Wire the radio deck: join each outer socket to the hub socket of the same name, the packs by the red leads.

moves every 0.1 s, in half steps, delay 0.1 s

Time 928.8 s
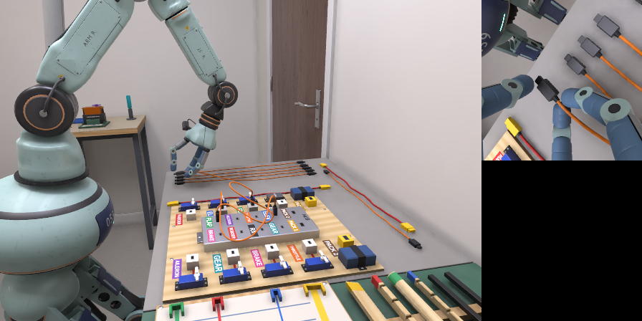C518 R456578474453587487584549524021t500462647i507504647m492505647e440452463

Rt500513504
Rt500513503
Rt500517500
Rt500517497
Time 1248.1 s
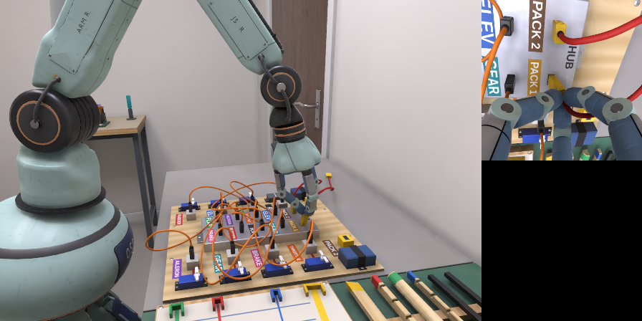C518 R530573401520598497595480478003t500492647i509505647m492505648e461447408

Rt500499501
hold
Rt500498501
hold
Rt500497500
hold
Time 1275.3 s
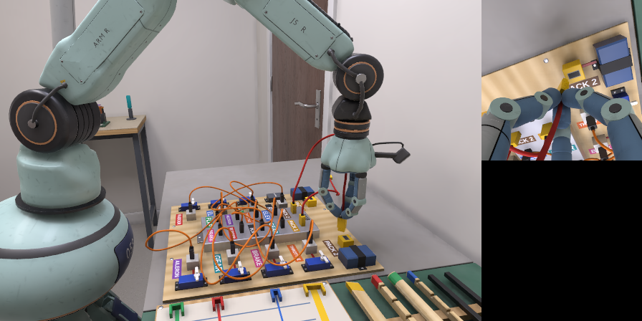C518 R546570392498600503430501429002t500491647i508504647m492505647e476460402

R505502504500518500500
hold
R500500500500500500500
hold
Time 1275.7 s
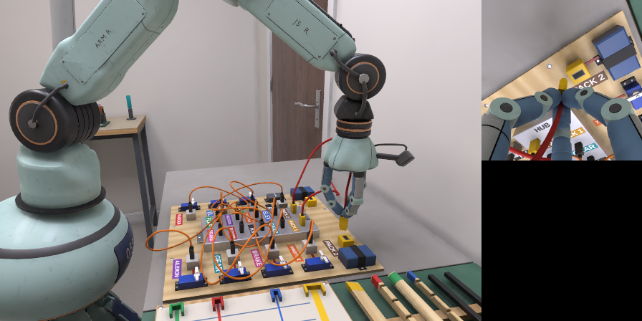C518 R547570393498600503419500441002t500491647i508504647m492505647e477461402

hold
hold
R499500497500482500500
R498500495501462498500
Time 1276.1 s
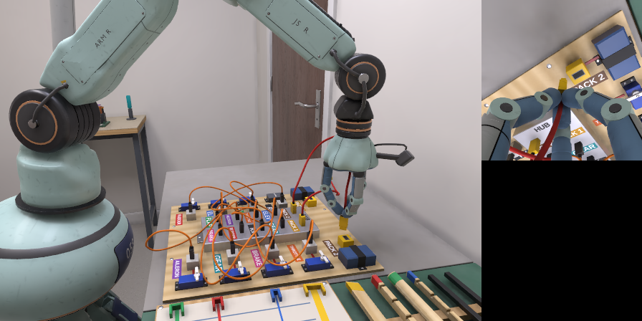C518 R547570393498600503419500441002t500491647i508504647m492505647e477461402

R497500492499448497500
R497500490499440497500
R498500488499436497500
R498502488498436499500
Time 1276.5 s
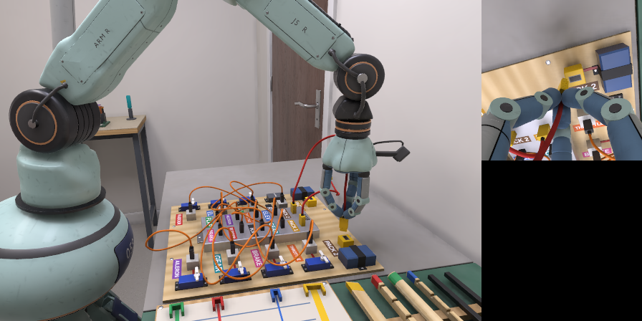C518 R547570392499600502445501417002t500491647i508504647m492505647e477460402

R498502488498436499500
R497502490500438500500
R497504492500448500500
R499508493500460500500
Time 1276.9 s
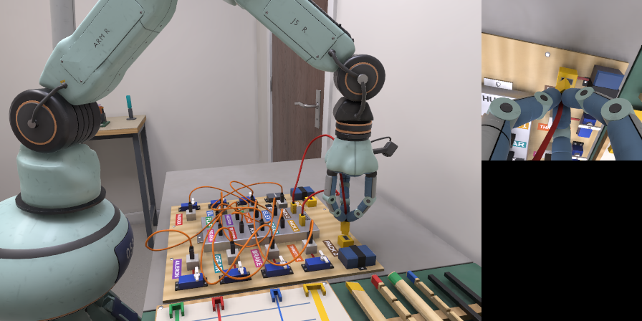C518 R547571389499600501490501401002t500491647i508504647m492505647e476460401

R500514496499478497500
R501520498
R500520500
R500524500
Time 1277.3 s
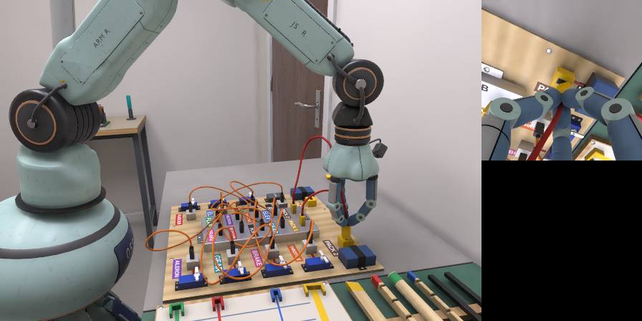C518 R547573388500600500509500400002t500491647i507504646m492505647e477461401

R499528502i499499502
R497532503i500499503
R496532505i498498502m504499499
Rt500503499i498497502m506499499
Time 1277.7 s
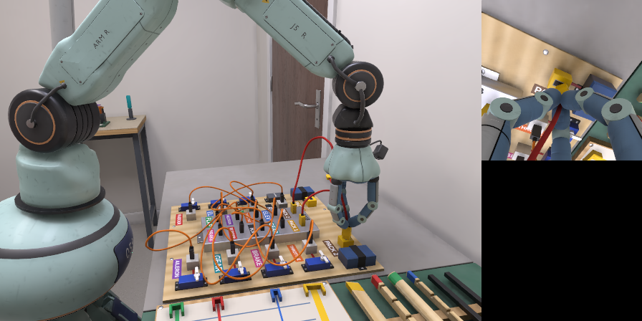C518 R547573388501600500509500400002t500491647i506504645m491504647e477461400

R496526505t500504498m508499499
R494518504t500505497i498496502m510500498
R496514505i499497502m512500497
R496512505t500502500i501501501m502500499
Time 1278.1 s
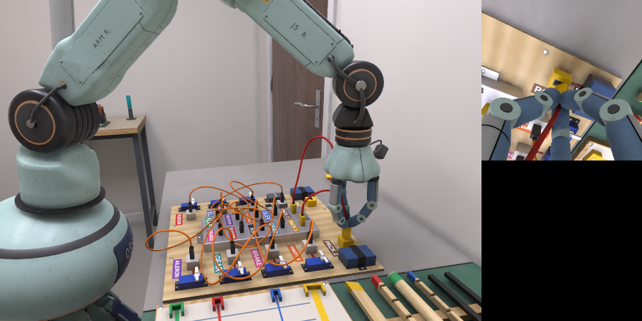C518 R547573388501600500509500400001t500490647i506503646m491504648e477461401

Rt500502500i503501501m503500498
Ri504502501
Rt500501499i505502502m503500499
Ri506501503
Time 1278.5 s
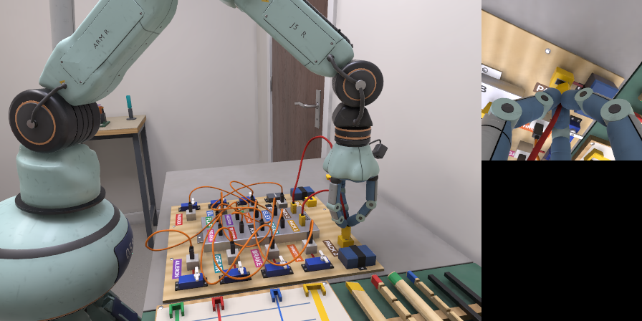C518 R547573388501600500509500400002t500491648i506504645m491504647e477461401

Ri506501504
Ri505500504
Ri503499503
R499508502i501498503
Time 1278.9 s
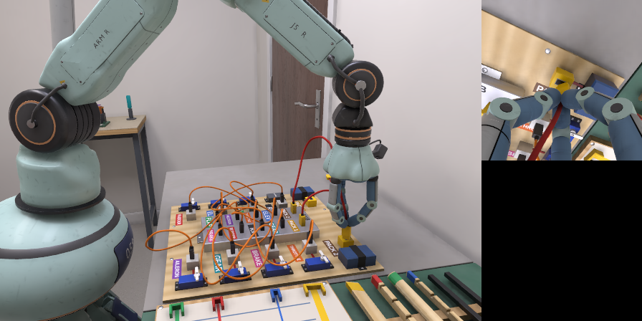C518 R547573388500600500509500400002t500490647i507504645m491504647e477461401

R499506502i500498503
hold
Ri503500504
Ri506503504
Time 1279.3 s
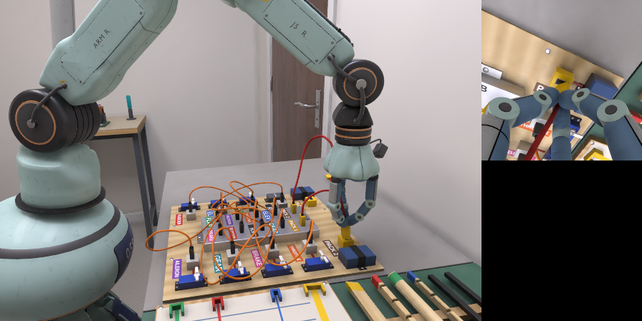C518 R547573388500600500509500400001t500489648i504502646m491505648e477461401

Ri510505505
Ri514508504
Rt500506497i508504500m505497496
Ri507504499
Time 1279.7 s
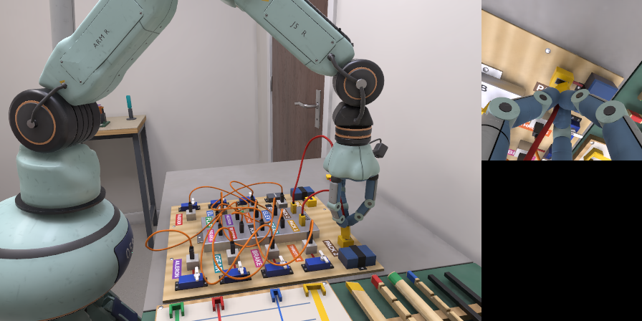C518 R547573388500600500509500400001t500490647i505503646m492506648e477461401

Ri502501497
Ri497498497
Ri493496497m505492496
R499504502i494497500m507487494
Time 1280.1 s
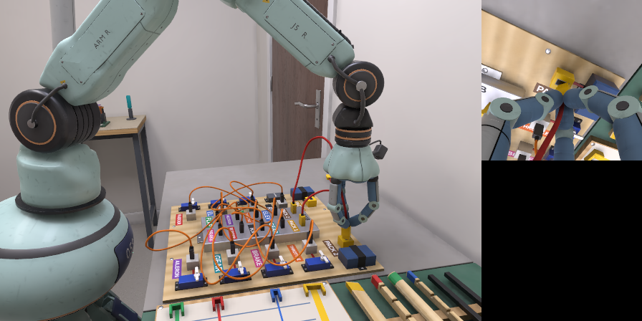C518 R547573388500600500509500400002t500493646i509505644m494507646e477461401

Rm509484492
Rm511481489
Ri497500500m513479486
Ri497500500m513479485
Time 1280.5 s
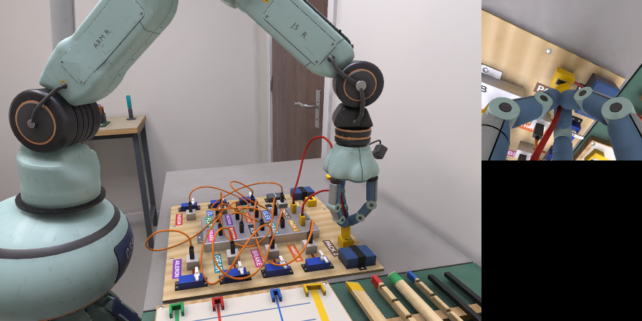C518 R547573388500600500509500400000t500491647i506502644m494505646e477461401

Ri495501500
Ri494501499
Ri494502499
Ri496502499m514483486
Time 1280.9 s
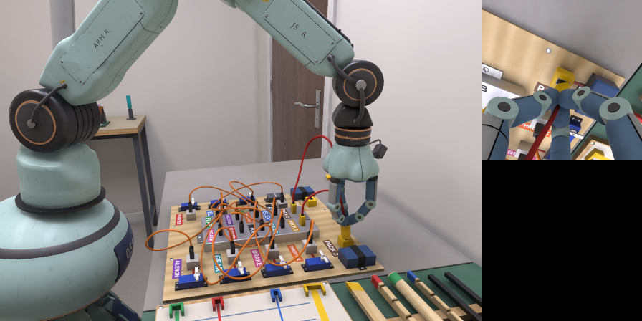C518 R547573388500600500509500400000t500490647i506501645m494502646e477461401

Ri497501499
Ri495502499m515486486
R499502502500504500500i493503498m515487487
R499496502500510500500i491504497m515489487
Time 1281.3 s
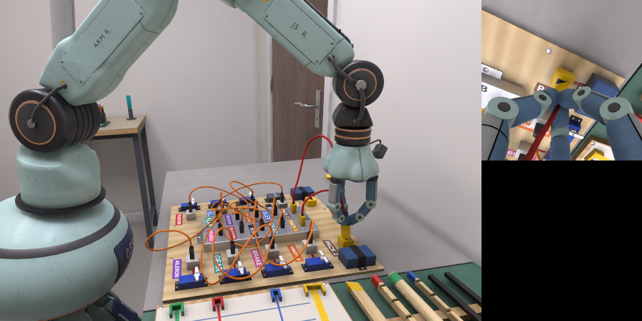C518 R547573388500600500509500400000t500490647i506501645m494501645e477461401

R500494500500522500500i493502498m512493491
R500496500500536500500i497500498m506498496
R500498500500544500500i498498499m503500498
R500500500500546500500
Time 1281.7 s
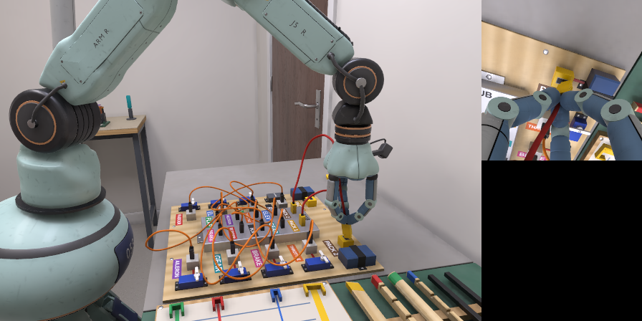C518 R547572388500600500493500400000t500490647i505504645m494502645e477460401

R500500500500546500500m502500498
R500500500500546500500
R500500500500546500500m503499499
R500500500500546500500
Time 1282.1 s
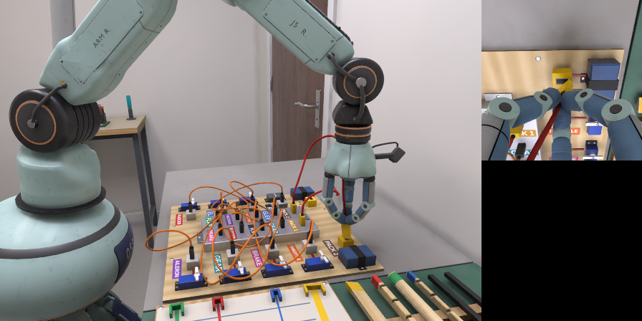C518 R547572388500600500459500409000t500490647i506505645m493504645e477460401

R500500500500542500500
R500500500500536500500
R500500500500526500500
hold
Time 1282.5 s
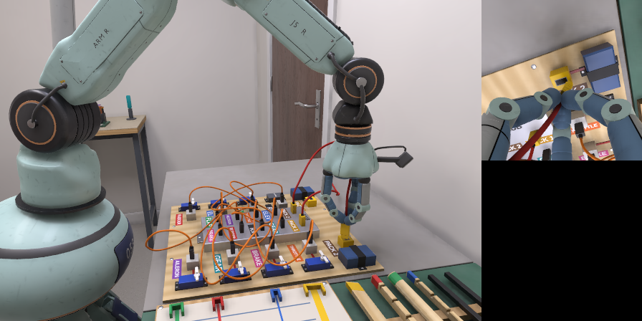C518 R547572388500600500433500426000t500490647i506504646m494504645e477460401

hold
hold
hold
hold
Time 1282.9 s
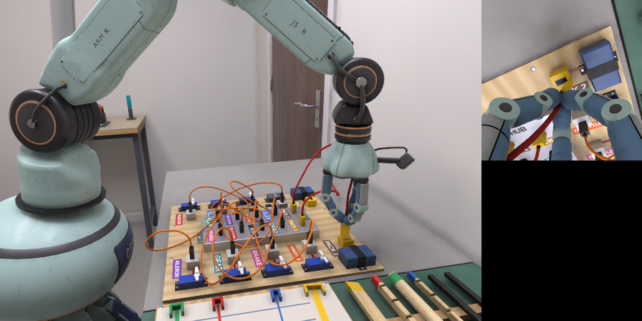C518 R547572388500600500429500429000t500490647i506504646m494504645e477460401

R499500502500480500500
R499500502500460500500
R499498502500446500500
R500498500500440500500
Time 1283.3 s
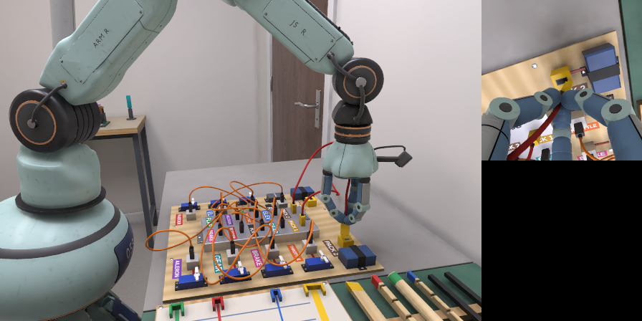C518 R547572388500600500440500420000t500490647i506504646m494504645e476460401

R500498500500438500500
R499498502500438500500
R499498502500448500500
R500500500500460500500
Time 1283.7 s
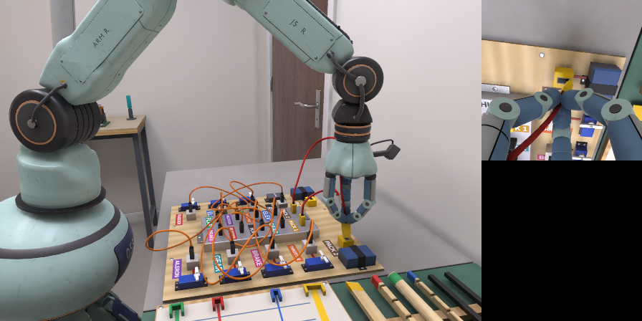C518 R546571389500600500482500402000t500490647i506504646m494504645e476460401

R500500500500478500500i496496498
R500500500500492500500i494495496
Ri492493494
Ri491492492
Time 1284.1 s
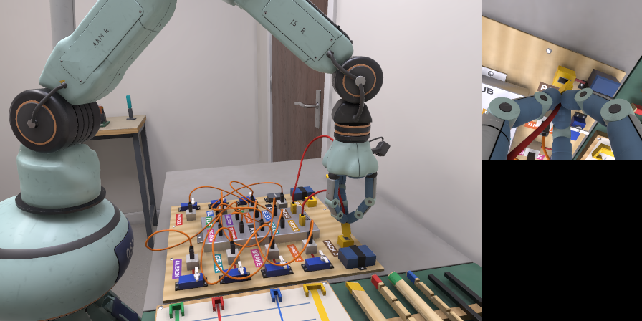C518 R546571389500600500502500400000t500490647i506504646m494504645e476460401

Ri492493494
Ri495496497
Ri497497498
Ri497498498
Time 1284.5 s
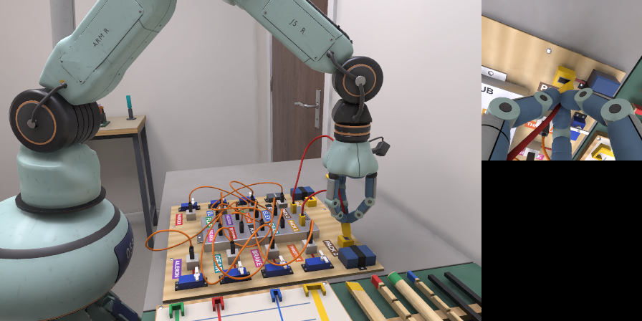C518 R546571389500600500502500400000t500490647i506504646m494504645e476460401

hold
R499504504i496497497
R498510510i494495496
R499510508
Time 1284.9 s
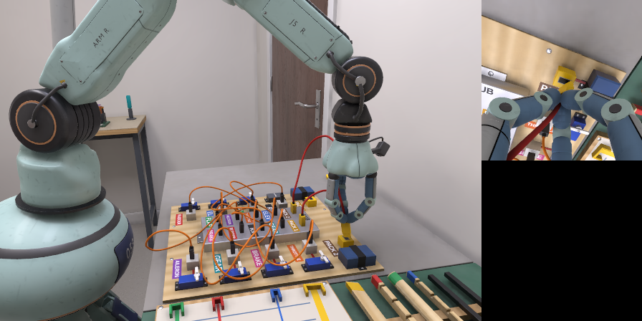C518 R546572389500600500502500400000t500490647i506504645m494504645e476460401

Ri497497498
Ri495496497
Ri493495496
Ri492493495
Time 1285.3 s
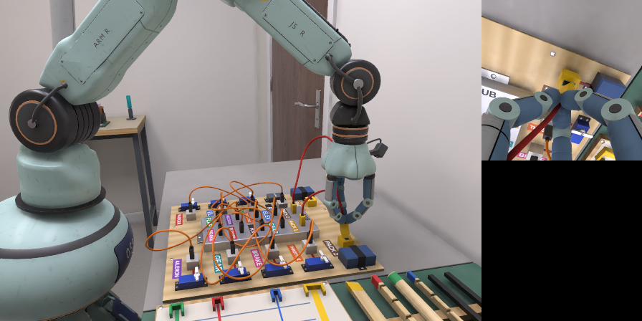C518 R546573390500600500502500400000t500490647i506504645m494504645e477460402

Rt500502499i493494495m498501501
Rt500500499i496496496
Ri497497496
R500502500i499499496
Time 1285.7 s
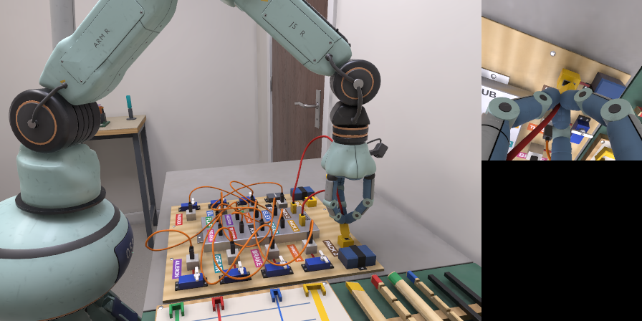C518 R546573390500600500502500400000t500490647i506503645m493503645e477460402

Ri501501498
Rt500501500i502502501
Ri502502503
hold
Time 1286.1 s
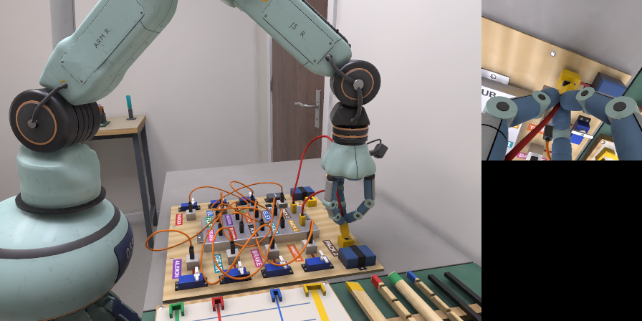C518 R546573390500600500502500400003t500489647i507504643m492505646e477460402

Ri501501503
Ri502501504
hold
Ri504502504
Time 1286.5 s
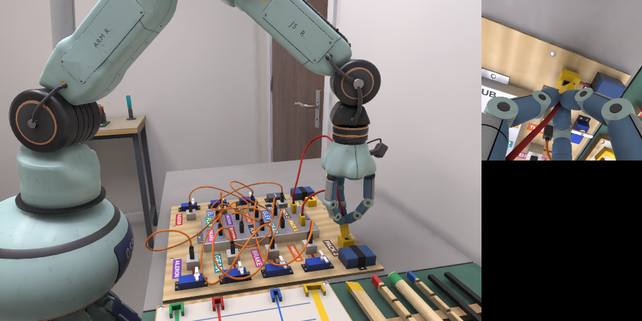C518 R546573390500600500502500400003t500489647i506504645m491505647e476460402

Ri508504505
Ri511505505
Ri513507505
R501506498i515508504
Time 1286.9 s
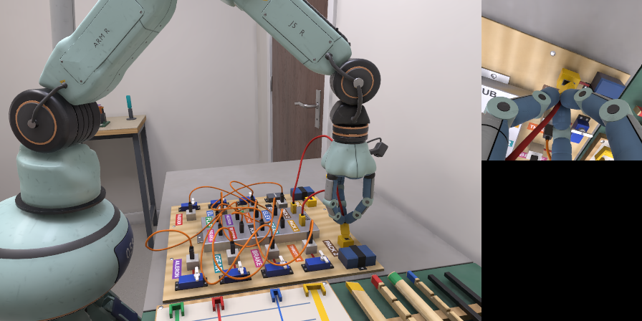C518 R546572390500600500502500400004t500489647i507504647m491505647e476460402

R501508496
R502508494i507505501
R503504493i495498498
R502502494i490495497
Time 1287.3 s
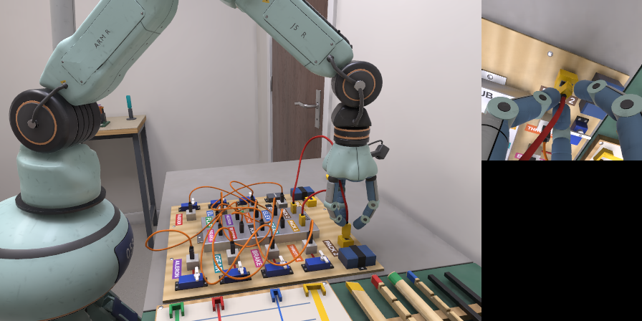C518 R547573389500600500502500400012t500490647i519511650m491505646e477461401

R502504494i491495497m500501500
Ri494496498
R503502499i492495497m500502501
Rt500501500i489493496
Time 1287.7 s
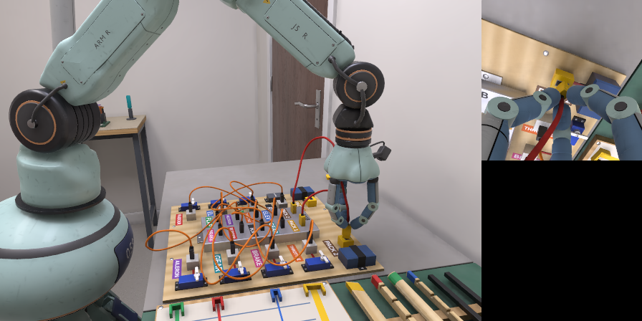C518 R547573388500600500502500400007t500490647i512507648m491505646e477461401

Rt500502499i488493494
Ri489494495m501499500
Rt500501499i494496496
R497502501i498498498m501498499
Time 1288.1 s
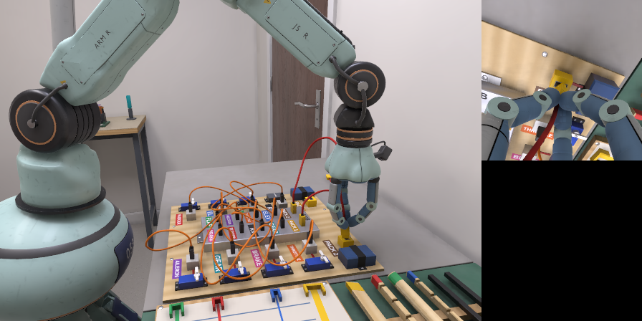C518 R547573388500600500502500400002t500490647i504503645m490506648e477461401

Ri503500500
Rt500501500i507502502
Ri511504503m502498498
R500498500t500502500i511505504m503498498
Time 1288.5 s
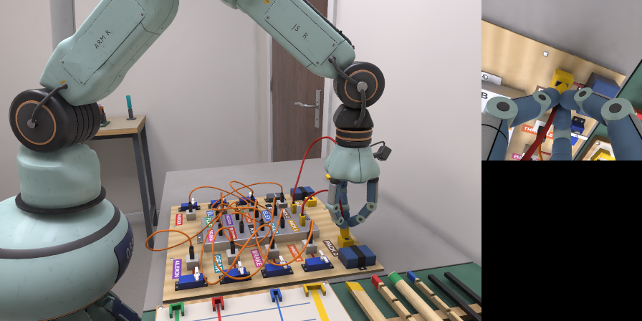C518 R547574388500600500502500400004t500490647i507504645m490506647e477461401

R500494500i502502502m503497497
R500492500i497500500m504496497
R500494500t500502499i494498499m504495497
R500496500
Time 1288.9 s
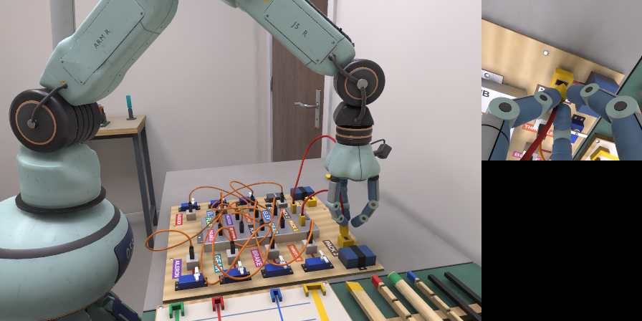C518 R547572388500600500502500400006t500490647i512506648m491506646e477461401

Rm504495498
Rt500501498m504494498
Ri499500499
R500500500500502500500
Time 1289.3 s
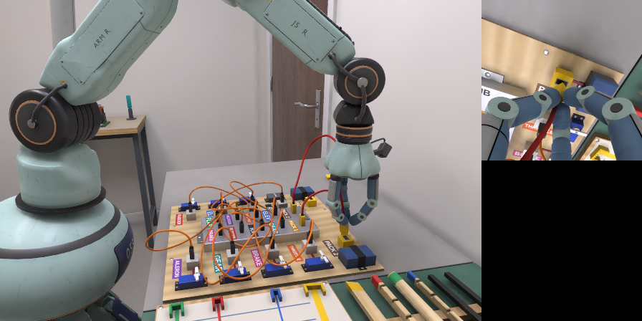C518 R547572388500600500502500400004t500489647i509505647m492504646e477461401

R500500500500510500500
R500500500500520500500
R500500500500528500500
R500500500500532500500
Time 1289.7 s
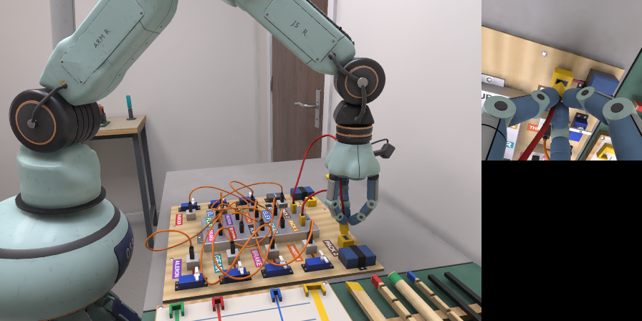C518 R547572388500600500491500400004t500488646i508505646m492503646e477461401

R500500500500536500500
R500500500500538500500
R499500497500538500500
R499500497500538500500
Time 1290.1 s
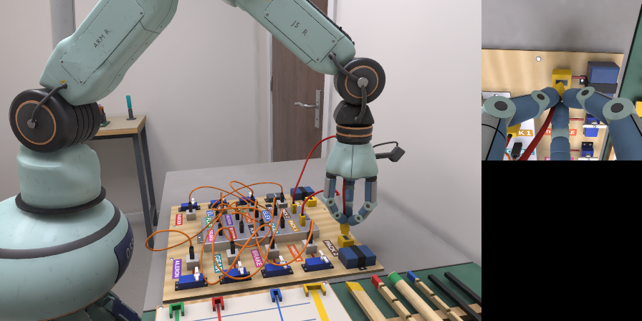C518 R547572388500600500465500407004t500488646i508505646m492503646e477461401

R500500500500536500500
R500500500500536500500
R498500499500538500500
R498500499500536500500
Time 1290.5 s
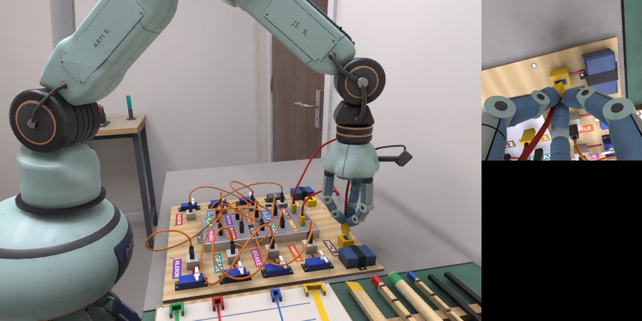C518 R547572388500600500440500420004t500488646i508505646m492503646e477461401

R500500500500532500500
R500500500500528500500
R500500500500524500500
R500500500500516500500
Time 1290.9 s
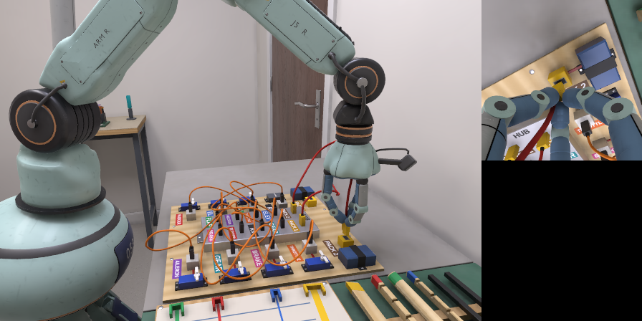C518 R547572388500600500423500436004t500488646i508505646m492503646e477461401

hold
hold
R501500496
R503500493
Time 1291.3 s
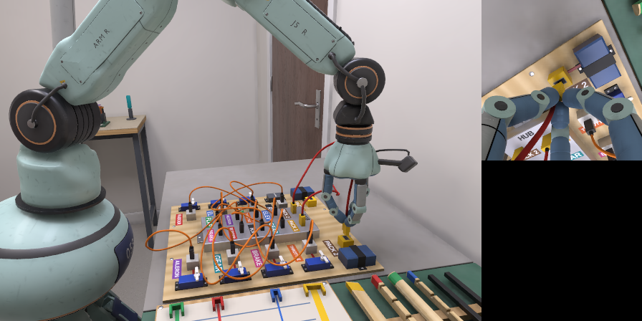C518 R547572388500600500420500440004t500488646i508505646m492503646e477461401

hold
hold
R500502500
R500504500
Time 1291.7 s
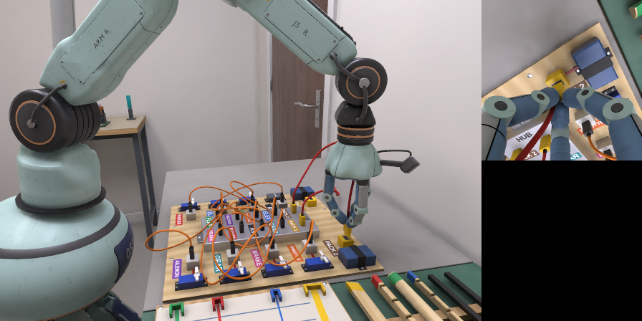C518 R547572387500600500420500440004t500488646i508505646m492503646e477461400

R499504502
R497504501
R497504501
R500504500
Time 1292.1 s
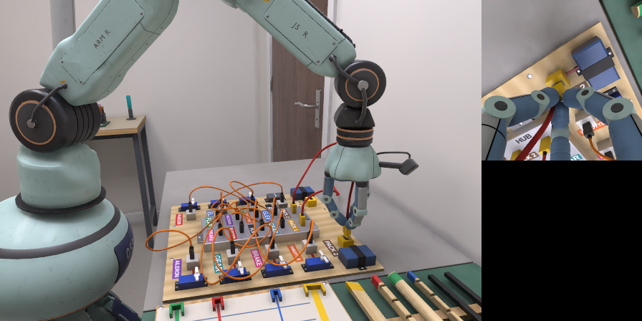C518 R547573387500600500420500440004t500488646i508505646m492503646e477461400

hold
hold
hold
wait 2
R500504500
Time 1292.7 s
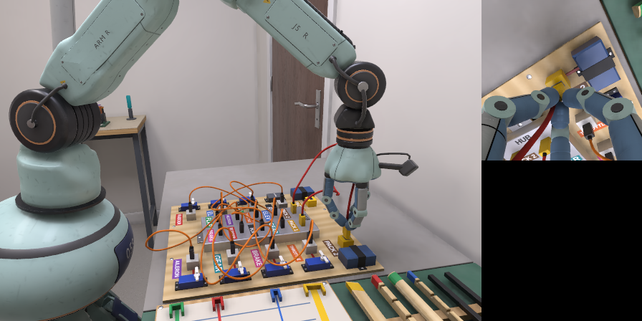C518 R547573387500600500420500440004t500488646i508505646m492503646e477461400

R500506500
R499506497t500502500m500503500
R499508497t500504500m499505500
R499510497t500505501m499506501
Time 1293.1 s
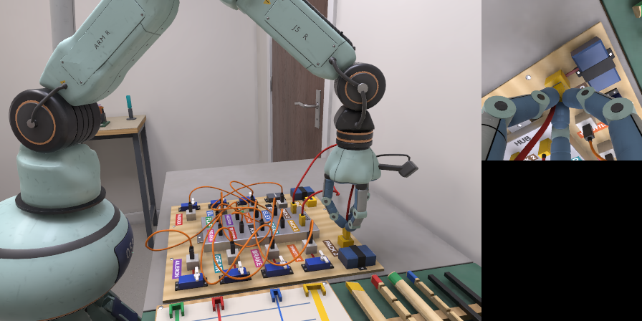C518 R547574387500600500420500440004t500489646i508505646m492504646e478462400

R501510498t500505501m499505501
R500512496m499501501
R500514496t500499500m500496500
R501510498
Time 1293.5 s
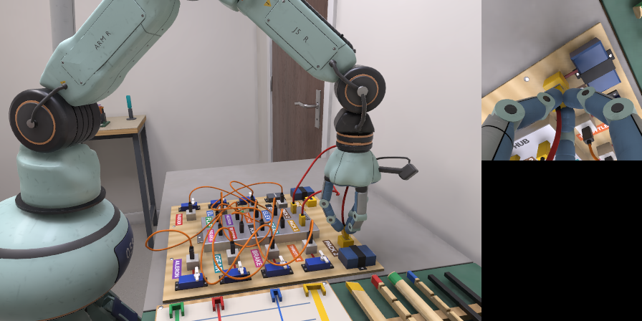C518 R547575386500600500420500440006t500492648i508505646m489511648e478462400

hold
R499500502
R500498500
R500498500
